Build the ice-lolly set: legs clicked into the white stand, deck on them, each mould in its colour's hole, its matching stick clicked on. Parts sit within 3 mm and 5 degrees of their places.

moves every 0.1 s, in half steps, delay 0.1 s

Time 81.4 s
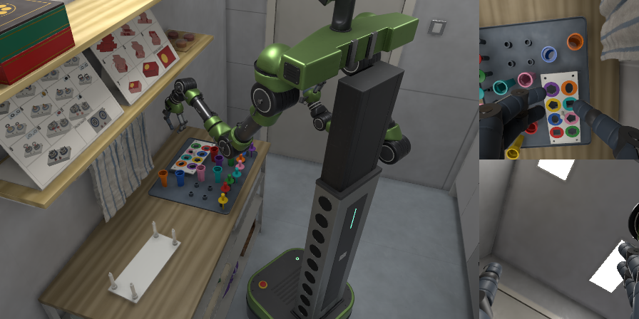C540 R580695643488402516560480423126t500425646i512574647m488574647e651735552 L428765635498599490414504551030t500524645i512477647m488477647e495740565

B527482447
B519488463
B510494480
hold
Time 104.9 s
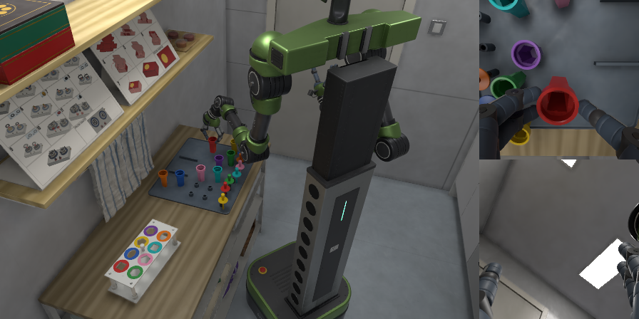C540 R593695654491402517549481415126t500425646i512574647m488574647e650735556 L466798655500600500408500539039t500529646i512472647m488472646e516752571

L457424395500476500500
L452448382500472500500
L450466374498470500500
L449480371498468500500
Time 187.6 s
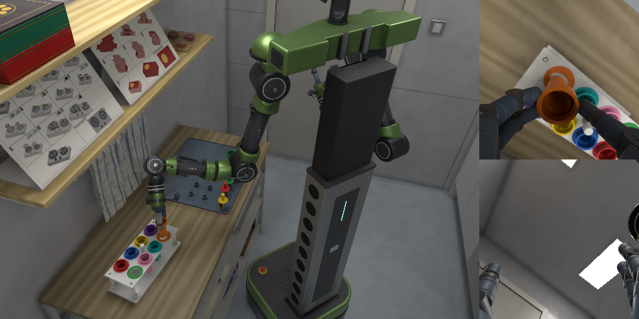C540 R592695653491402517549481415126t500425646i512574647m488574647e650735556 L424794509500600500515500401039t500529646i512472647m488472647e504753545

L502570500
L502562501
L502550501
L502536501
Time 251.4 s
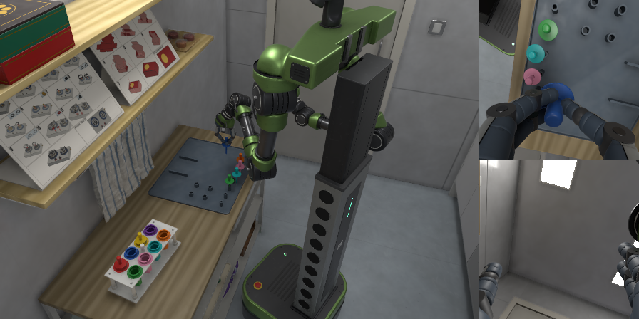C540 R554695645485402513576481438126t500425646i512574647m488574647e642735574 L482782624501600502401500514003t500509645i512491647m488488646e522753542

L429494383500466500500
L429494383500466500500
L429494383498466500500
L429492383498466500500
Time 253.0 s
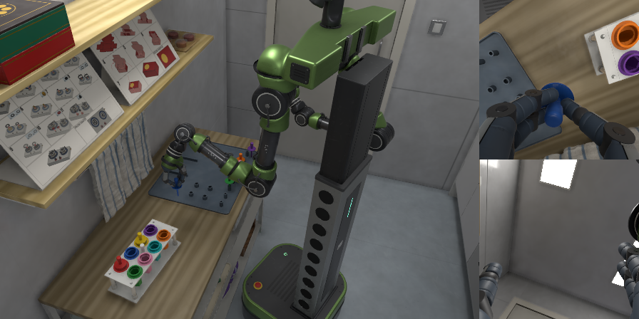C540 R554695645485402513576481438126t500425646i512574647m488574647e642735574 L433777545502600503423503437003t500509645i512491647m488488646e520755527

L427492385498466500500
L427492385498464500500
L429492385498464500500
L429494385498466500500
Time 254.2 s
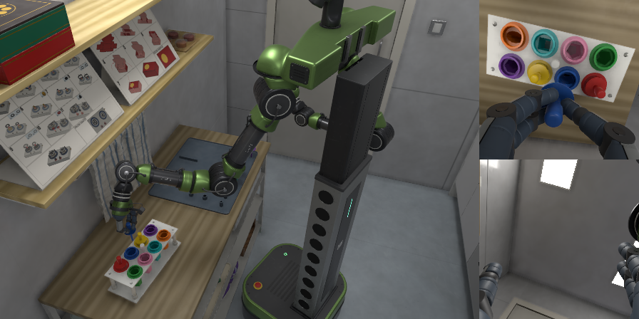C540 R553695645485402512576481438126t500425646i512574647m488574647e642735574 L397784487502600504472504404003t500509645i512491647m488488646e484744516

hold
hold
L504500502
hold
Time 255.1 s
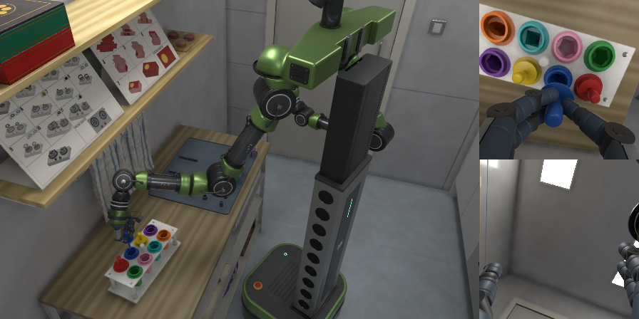C540 R553695645485402513576481438126t500425646i512574647m488574647e642735574 L396788485501600503473503404003t500509645i512491647m488488646e484744516

hold
hold
hold
L500516500
L500536498
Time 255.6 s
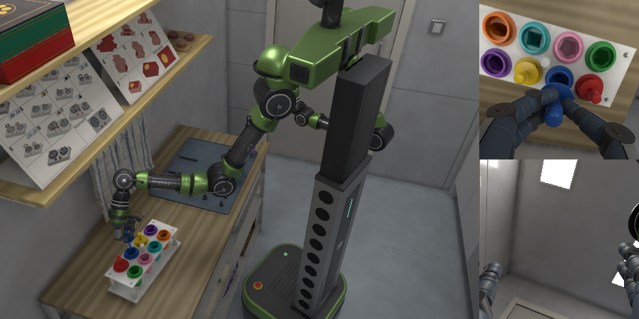C540 R553695645485402513576481438126t500425646i512574647m488574647e642735574 L396788486501600503473503404003t500509645i512491647m488488646e484744516

L500558498
L502568498
L502570500
L504566500
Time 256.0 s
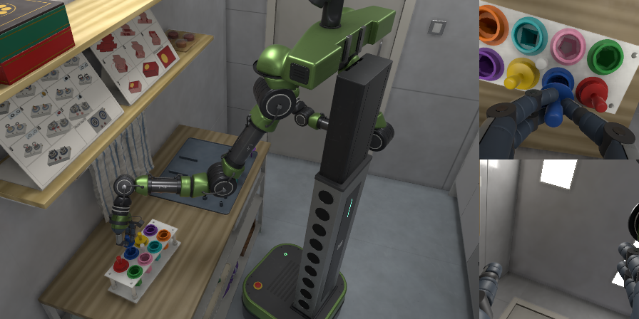C540 R553695645485402513576481438126t500425646i512574647m488574647e642735574 L396796486502600503473503404003t500509645i512491647m488488646e485744516

L504554502
L504540502
L506532503
L506528501
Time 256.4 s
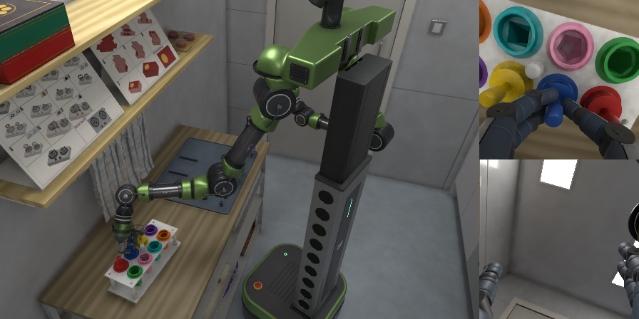C540 R553695645485402513576481438126t500425646i512574647m488574647e642735574 L396807486502600503473503404003t500509645i512491647m488488646e485744516

L510534503
L512542503500500498500
L512542503
hold
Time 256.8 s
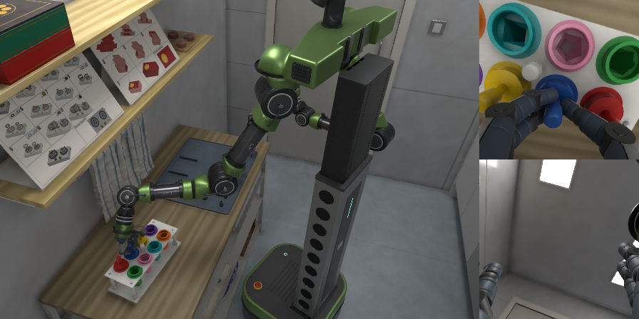C540 R555695645486402513576481438126t500425646i512574647m488574647e642735574 L396807486500600502473502404002t500509644i512490646m488488646e484744516

hold
L506518501
L502498500t500499500m500501500
L502494500i500501500
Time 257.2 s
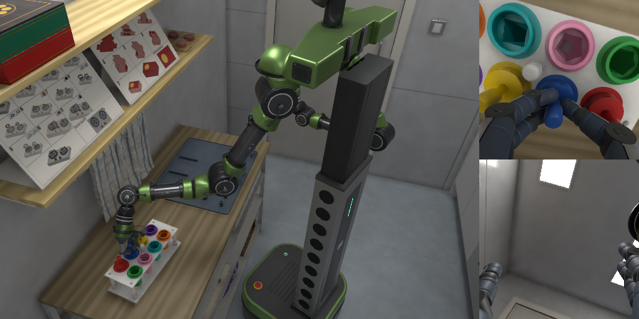C540 R554695645485402513576481438126t500425646i512574647m488574647e642735574 L396807486501600502473502404002t500509644i512491646m488488646e484744516

Lt500501500i500499500m500499500
L504494502t500502500i500497500m500498500
Lt500504500i500496500m500496500
Lt500505500i500495500m500495500
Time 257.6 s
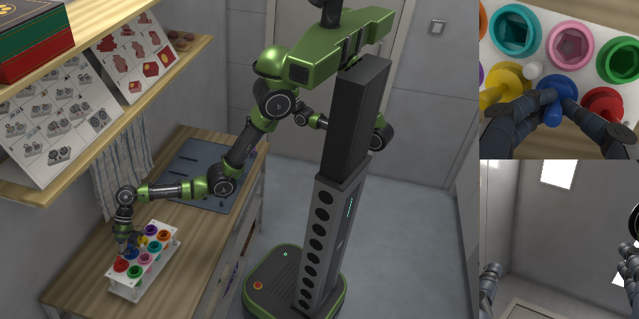C540 R553695645485402513576481438126t500425646i512574647m488574647e642735574 L396807486502600503473503404006t500511645i512488646m488487646e485744516

L502496500t500508500i500493500m500493500
Lt500507501m500496500
hold
hold
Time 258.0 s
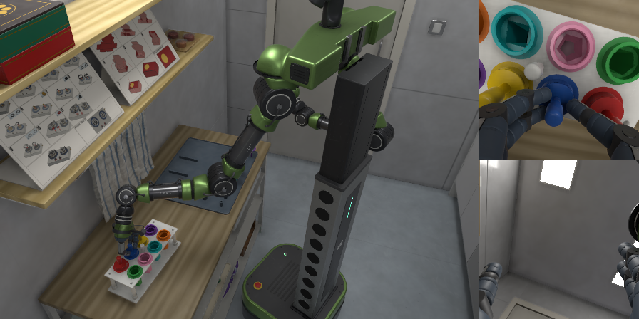C540 R553695645485402513576481438126t500425646i512574647m488574647e642735574 L396807486502600503473503404019t500518645i512483646m488481646e485744516

Lt500502500
hold
L504496502t500501500
L502494502
L502488502
L502468500
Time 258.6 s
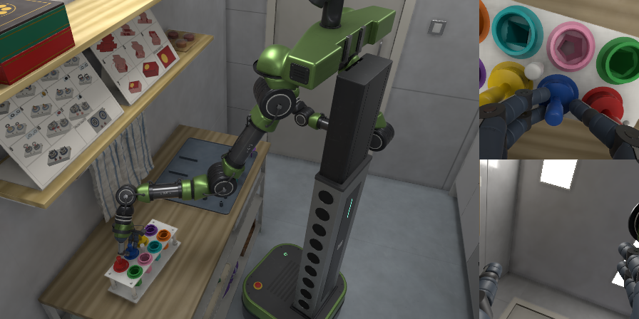C540 R553695645485402513576481438126t500425646i512574647m488574647e642735574 L396807486502600503473503404022t500520645i512482646m488481646e485744516

L504444502500502500500t500503500i500497500m500497500
L509420509500504500500
L518412522500508500500i500497500
L535426548500514500500
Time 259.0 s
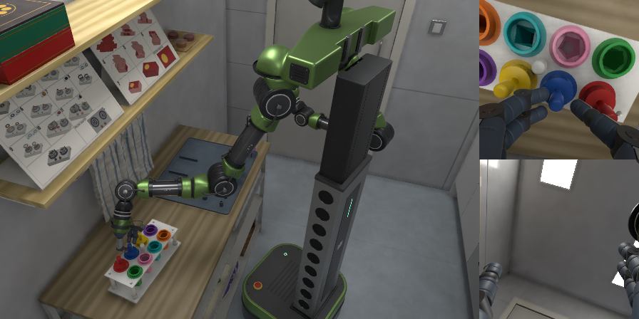C540 R553695645485402513576481438126t500425646i512574647m488574647e642735574 L396799486502600503472503404025t500522645i512480646m488479646e485745517

L552452575500522500500
L567480598500528500500
L576498610500532500500
L579508614500534500500
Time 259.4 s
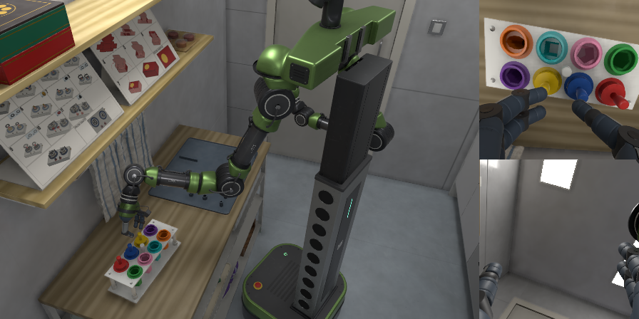C540 R553695645485402513576481438126t500425646i512574647m488574647e642735574 L405789499501600502460502408028t500523645i512478646m488478646e497750522

L579510614502534500500
L579510614502534500500
L579510614502534500500
L579512614502534500500
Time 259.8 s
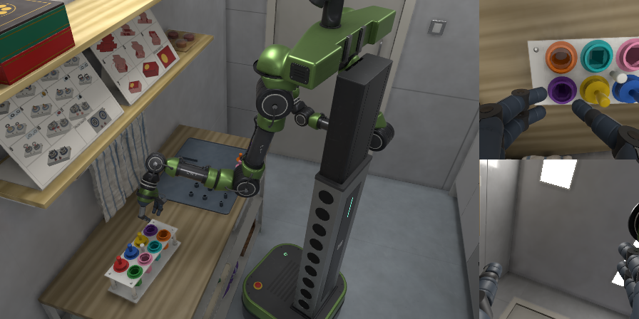C540 R553695645485402513576481438126t500425646i512574647m488574647e642735574 L418791519501600502442502418028t500523645i512478646m488478646e513754526

L577512612502534500500
L577512612502534500500
L577512614500534500500
L577512614500534500500
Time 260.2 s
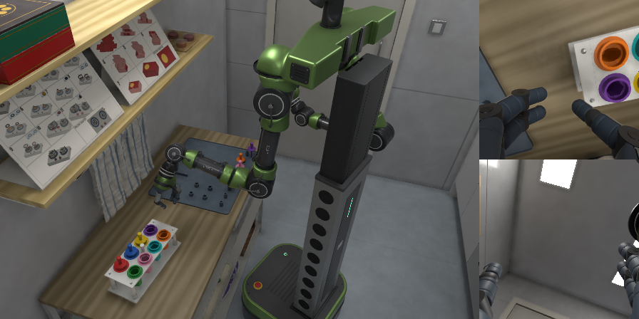C540 R554695645485402513576481438126t500425646i512574647m488574647e642735574 L431793539501600501427502432028t500523645i512478646m488478646e525755525

L577512614502534500500
L577512614502534500500
L577510614502532500500
L577512614502532500500
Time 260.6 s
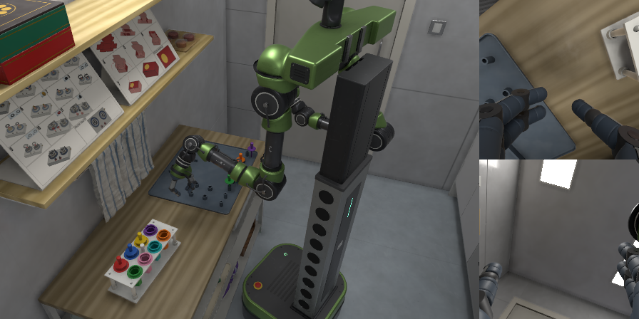C540 R554695645485402513576481438126t500425646i512574647m488574647e642735574 L442795556501600501416501446028t500523645i512478646m488478646e530755522

L577512614502534500500
L577512614502534500500
L577512614502534498500
L575512616502534498500
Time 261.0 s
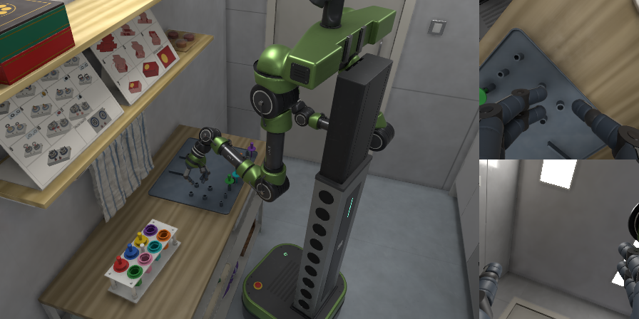C540 R554695645485402513576481438126t500425646i512574647m488574647e642735574 L456797575500600500407500463028t500523645i512478646m488478646e531755520

L575512616502534498500
L575512616502534500500
L577510616500534500500
L577510616500534500500
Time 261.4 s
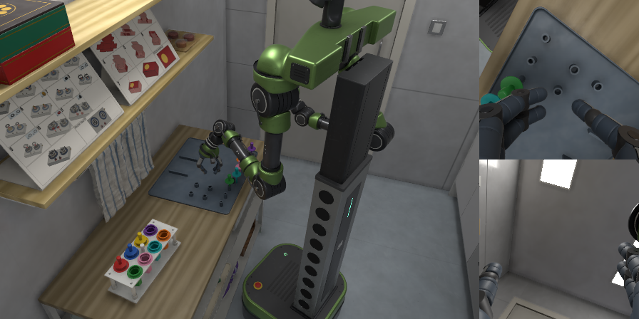C540 R554695645485402513576481438126t500425646i512574647m488574647e642735574 L470799597500600500401500485028t500523645i512478646m488478646e527755525

L577510616500534498500
L577512616502534498500
L577512614502534498500
L577510614502534500500
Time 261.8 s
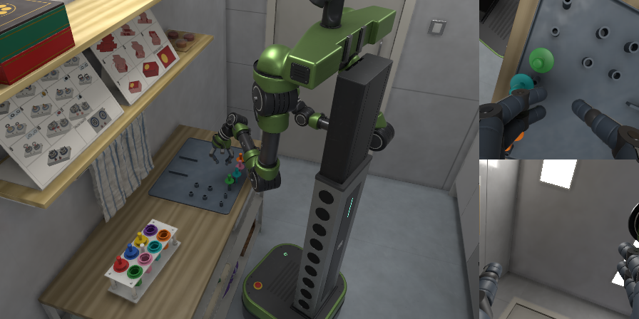C540 R554695645485402513576481438126t500425646i512574647m488574647e642735574 L482801614500600500400500503028t500523645i512478646m488478646e525755532

L576510612502534500500
L575510614502534500500
L576510612500534500500
L577510614500534500500
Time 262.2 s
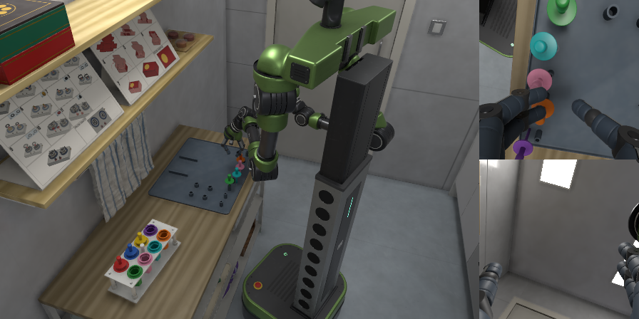C540 R554695645485402513576481438126t500425646i512574647m488574647e642735574 L495803634500600500403500523028t500523645i512478646m488478646e525753545

L577510612500534500500
L577510612502532498500
L574508607502532498500
L564508592502528498500
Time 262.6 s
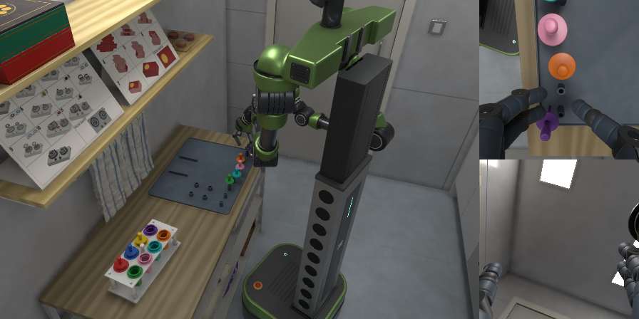C540 R554695645485402513576481438126t500425646i512574647m488574647e642735574 L508805654500600499409500542028t500523645i512478646m488478646e527748560

L548506570502522500500
L530502540502514500500
hold
L504498502
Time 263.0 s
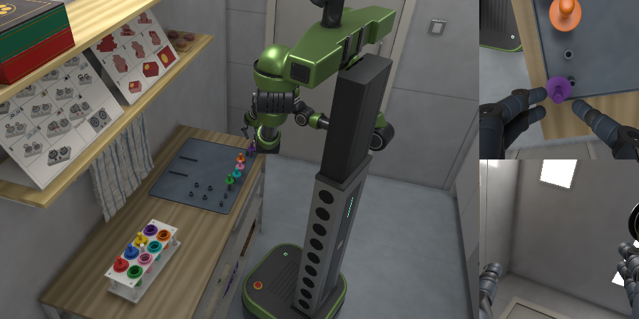C540 R554695646485402513576481438126t500425646i512574647m488574647e642735574 L518807668500600500416500555028t500523645i512478646m488478646e529741573

hold
hold
L496518498
L494538499t500497500i500503500m500503500
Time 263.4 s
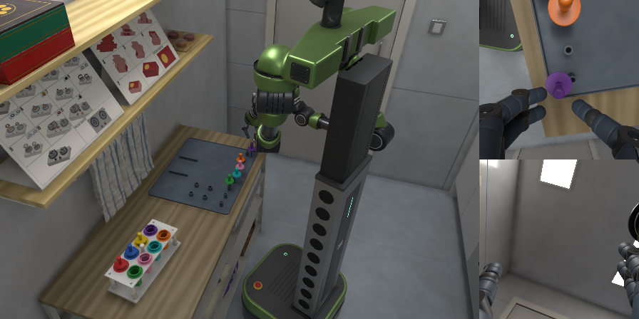C540 R554695645485402513576481438126t500425646i512574647m488574647e642735574 L518806668500600500417500555028t500523645i512478646m488478646e529741573

L494556499t500498500i500502500m500501500
L498558500t500497500i500502500m500502500
L500550498i500501500
L500538496t500499500
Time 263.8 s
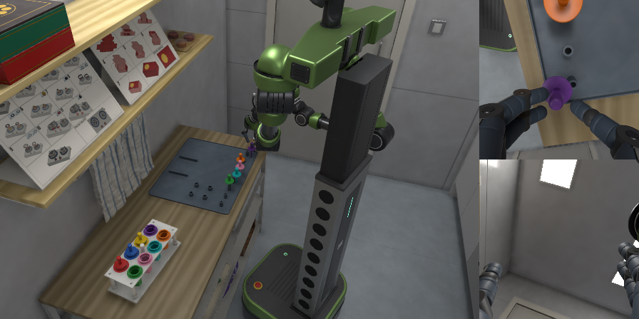C540 R554695645485402513576481438126t500425646i512574647m488574647e642735574 L517814669500600500417500555024t500521645i512480646m488480646e529740574

L500522496t500498500i500502500m500501500
Lt500501500i500501500
Lt500501500
Lt500496500i500504500m500503500
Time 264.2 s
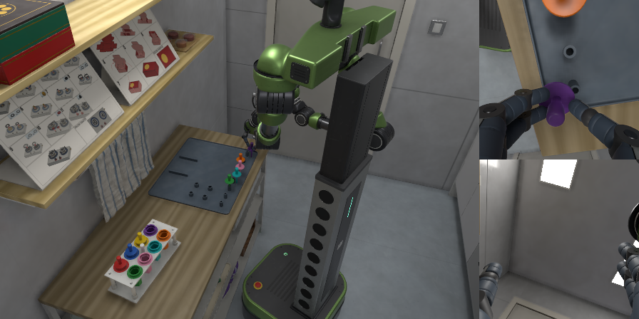C540 R554695645485402513576481438126t500425646i512574647m488574647e642735574 L517820668500600500417500555021t500519645i512481646m488481646e529740576

Lm500504500
Li500505500
Lt500495500i500505500m500504500
Lt500495500i500505500m500504500
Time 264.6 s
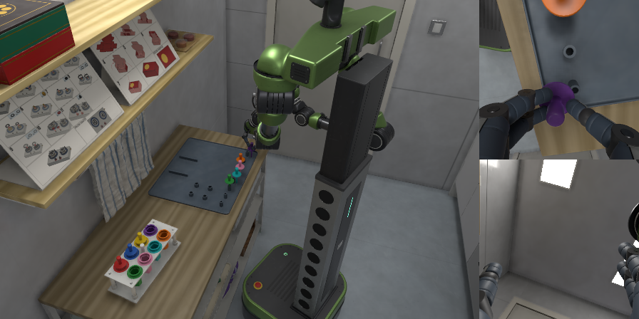C540 R554695645485402513576481438126t500425646i512574647m488574647e642735574 L517820668500600500417500555014t500516645i512485646m488484646e529740576

Lt500495500i500505500m500504500
Lt500495500i500505500m500504500
Lt500495500i500505500m500504500
Lt500501500i500500499m500504500
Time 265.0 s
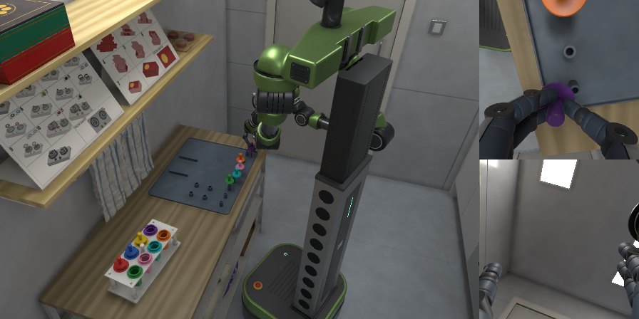C540 R554695645485402513576481438126t500425646i512574647m488574647e642735574 L517820668500600500417500555004t500510646i512490647m488489646e529740576

Li500500499m500502500
Lt500497499i500503499
Lm500499500
Lt500495499
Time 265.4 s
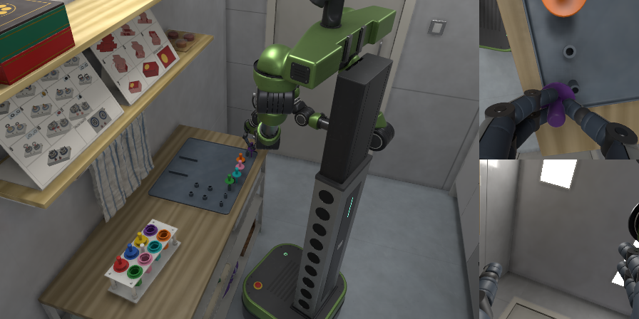C540 R554695645485402513576481438126t500425646i512574647m488574647e642735574 L517820668500600500417500555004t500511646i512490646m488490647e529740576

hold
Lm500502499
Lt500498499
hold
L500500498
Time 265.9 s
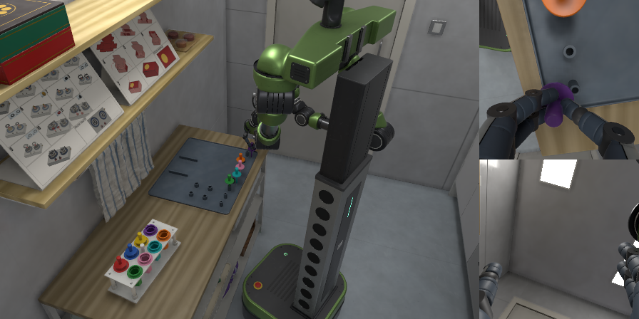C540 R554695645485402513576481438126t500425646i512574647m488574647e642735574 L517820668500600500417500555002t500509646i512491647m488489647e529740576

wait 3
L500500498500500498500
L498486498
L498462498
L496430496
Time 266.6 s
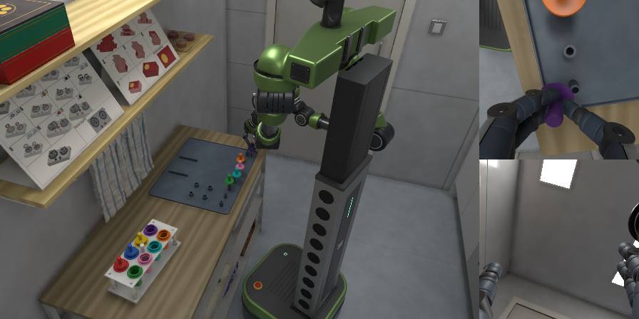C540 R554695645485402513576481438126t500425646i512574647m488574647e642735574 L517819668501600500417501555002t500509646i512491647m488489647e529740576

L495400491500498500500
L486386478500494500500
L471386456500488500500
L454408430500482500500
